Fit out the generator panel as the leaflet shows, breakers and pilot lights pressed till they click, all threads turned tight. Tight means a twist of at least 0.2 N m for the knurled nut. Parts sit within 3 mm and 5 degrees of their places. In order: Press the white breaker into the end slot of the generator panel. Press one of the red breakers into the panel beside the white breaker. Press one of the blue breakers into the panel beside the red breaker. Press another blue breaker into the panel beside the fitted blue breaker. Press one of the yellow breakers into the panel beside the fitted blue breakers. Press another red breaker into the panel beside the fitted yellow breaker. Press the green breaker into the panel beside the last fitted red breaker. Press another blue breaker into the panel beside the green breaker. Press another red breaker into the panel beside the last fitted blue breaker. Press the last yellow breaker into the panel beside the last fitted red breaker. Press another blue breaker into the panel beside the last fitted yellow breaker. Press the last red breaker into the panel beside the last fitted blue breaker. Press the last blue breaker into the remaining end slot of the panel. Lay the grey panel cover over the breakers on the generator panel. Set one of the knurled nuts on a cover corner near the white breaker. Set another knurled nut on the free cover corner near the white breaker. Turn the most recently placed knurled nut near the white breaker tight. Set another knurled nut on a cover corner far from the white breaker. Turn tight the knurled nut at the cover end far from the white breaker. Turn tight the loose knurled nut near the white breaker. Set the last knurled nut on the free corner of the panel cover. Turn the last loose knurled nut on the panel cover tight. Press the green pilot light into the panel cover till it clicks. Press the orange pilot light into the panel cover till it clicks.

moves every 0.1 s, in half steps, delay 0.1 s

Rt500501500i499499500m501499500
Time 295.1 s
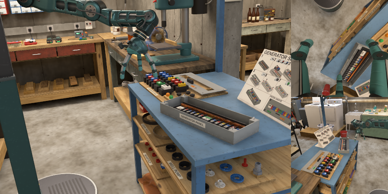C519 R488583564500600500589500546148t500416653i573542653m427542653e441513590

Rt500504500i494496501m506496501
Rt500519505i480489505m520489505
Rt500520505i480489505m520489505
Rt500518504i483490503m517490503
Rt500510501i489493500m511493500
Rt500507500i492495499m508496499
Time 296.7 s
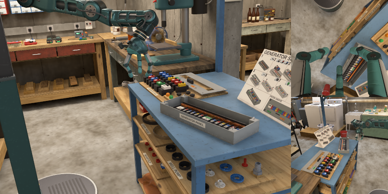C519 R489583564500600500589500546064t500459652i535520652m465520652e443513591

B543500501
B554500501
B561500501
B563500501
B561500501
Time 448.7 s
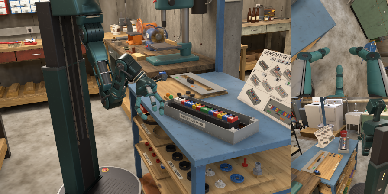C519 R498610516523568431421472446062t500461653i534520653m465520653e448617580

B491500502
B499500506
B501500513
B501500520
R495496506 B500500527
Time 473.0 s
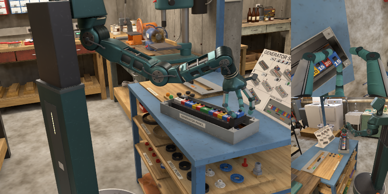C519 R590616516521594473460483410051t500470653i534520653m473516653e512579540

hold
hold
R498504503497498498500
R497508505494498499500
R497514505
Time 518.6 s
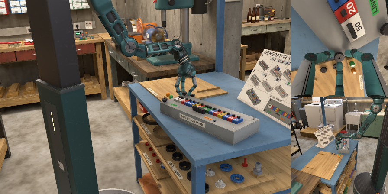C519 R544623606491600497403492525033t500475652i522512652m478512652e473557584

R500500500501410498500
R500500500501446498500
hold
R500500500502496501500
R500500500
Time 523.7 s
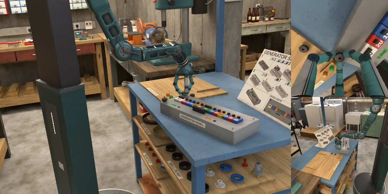C519 R544624606497600492424492436024t500479653i518510652m483510652e470558579

R498500499500398500500t500497499i503502499m497502500
R501500498500388500500
R503498499500386500500t500498499m499500500
R501498498500386500500t500498500i501501500m499500500
R501498498502386501500i501500501
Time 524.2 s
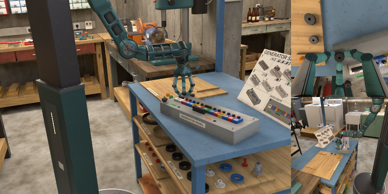C519 R544624606505600492507491401031t500476652i521512651m480512652e479554578

R501500498502386501500m499501501
R501500498500386500500
R500500500499386502500
R500498500499388502500
R502498501500388500500
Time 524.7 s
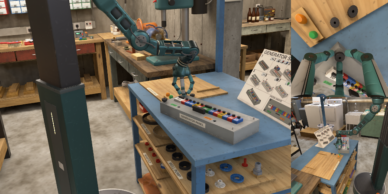C519 R544624605509600500589492454033t500475652i522512652m478512653e494544583

R501500498500386500500
R500498500500386500500
R499498502498386499500
R501500503498386499500
R502500501498386499500
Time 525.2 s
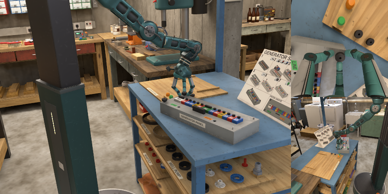C519 R544624605505600508585492552033t500475652i522512652m478512653e498539590

R502500501500388500500
R499500502500388500500
R499500502498386499500
R500500500498386499500
R499500502498388499500
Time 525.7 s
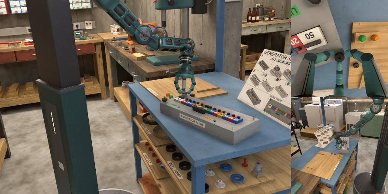C519 R544623606495600508500492600033t500475652i522512652m478512653e488547592

R499500502500388500500
R499502502501386498500
R500500500501386498500
R498500499501386498500
R500500500501390498500
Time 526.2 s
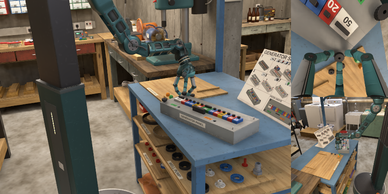C519 R544623606491600500415492552033t500475652i522512652m479512653e474556585

R499502502500396500500
R500500500500410500500
R500500500501446498500
R501500498501480498500
hold
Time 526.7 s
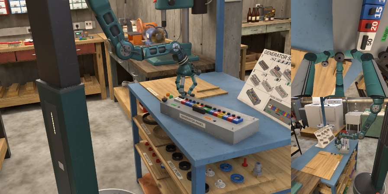C519 R544623606493600494402492483033t500475652i522512652m479512653e470558581

R500500500
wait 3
R497502501
hold
R498500499
hold
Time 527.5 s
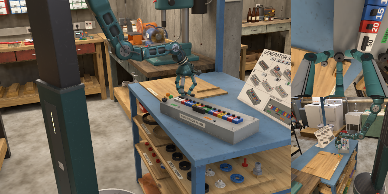C519 R544624606493600494402492482033t500475652i522512652m479512653e469558581

hold
Rt500504500i496498500m505497500
R500500500500504500500
R500500500500510500500t500504500i496498500m505497500
R500500500500516500500t500504500i496498500m505497500
R500500500500534500500t500499500i496498500m501500499
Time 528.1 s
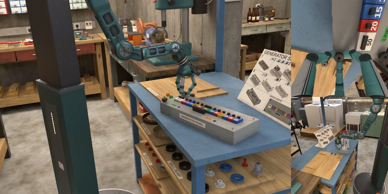C519 R544624606493600495401492489024t500479653i517510653m483510653e470558581

R500502500500550500500i496497500m500500499
R501502498500550500500t500508497i492495496m510494495
R503500499500542500500t500515494i486492491m518490491
R502500501500538500500t500517493i482489489m522487488
R500498500500538500500t500514494i485491491m519489490
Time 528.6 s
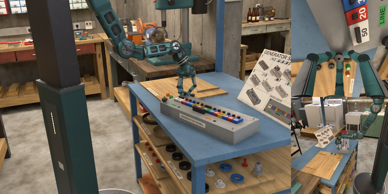C519 R544624606492600499404492528021t500480652i515509652m484509652e472557584

R501498498500538500500m518489490
R501500498499544502500m518489490
R500500500499568502500m518489490
R499500497499596502500t500515493i482490489m521487488
R499500497499610502500t500514494i484491491m518489490
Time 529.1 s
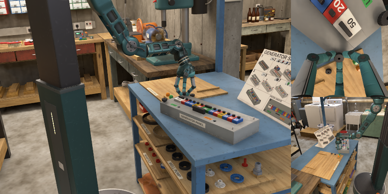C519 R544624606492600504434492574021t500480652i515509652m484509653e479553588

R499498497499614502500t500515493i482490489m520487488
R499498497499614502500t500517492i480488488m523486486
R499498497499614502500t500519491i478487486m525485484
R498498496499614502500m525485484
R498498496500614500500m525485484
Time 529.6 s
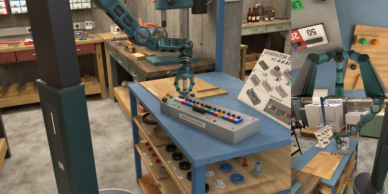C519 R544624606499600509529492595020t500481652i515509652m484509653e493543592

R498498496500614500500i478487485m524485484
R498498496502614501500m525485484
R497498498502616501500
R497498498502616501500
R497498498502614501500
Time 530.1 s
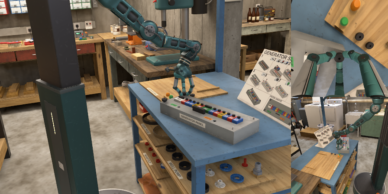C519 R544624606507600505597492524020t500481652i515509652m484509653e499539588

R497498498502614501500
R497498498503614499500
R496498500503616499500
R497498501503616499500
R497498501503616499500
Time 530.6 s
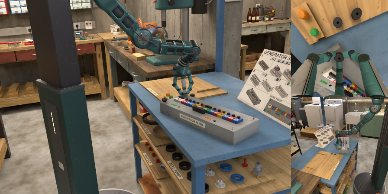C519 R544624606508600496571492430020t500481652i515509652m485509652e490548581

R497498501502616497500
R497498501502614497500i477487485m524485484
R497498501502614497500t500519490m523485484
R497498501501616498500m523485485
R497498501499616497500m523485485
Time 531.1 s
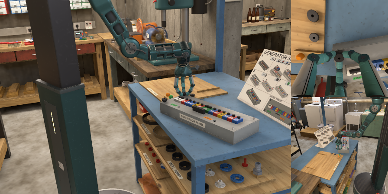C519 R544624606501600491477491403020t500480652i515509652m485509652e475556578

R499498502499614497500m523485485
R499498502500606496500m523485485
R499498502500590496500m523485485
R499498502500556496500m523485485
Rm523485485
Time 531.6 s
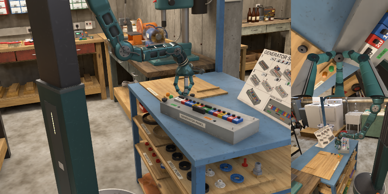C519 R544624606495600493413492451020t500480652i515509652m485509652e469558579

Rm523485485
Rm523485485
Rt500514493i482490489m518488489
R499498502500490500500t500505498i494496497m506496497
R499498502500478500500t500499500i501500500m499500500
R499498502500458500500t500499500
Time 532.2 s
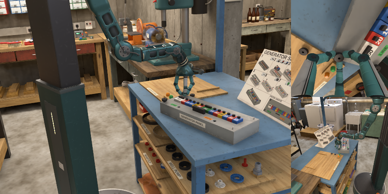C519 R544624606495600492415492447023t500479652i516509652m484509653e469558579

R499498502499438497500t500499500i501501500m499501500
R500498500501414498500t500499500i501501500m498501500
R500498500500398500500t500497500i503502500m496502500
R500498500500388500500t500497499i503502499
R503498499501386498500i502501499m498501500
